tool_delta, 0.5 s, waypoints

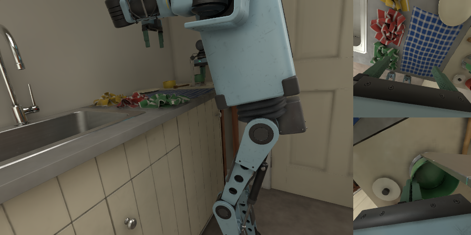R 183 87 1354, 0 100 -1, -74 1 67, 3. L -98 -121 1013, 0 100 0, 50 0 87, 110. Base. Camera 1064, -3 26 96, 99 12 0

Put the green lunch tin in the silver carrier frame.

R500500509500500500497 L500500500 B500500500
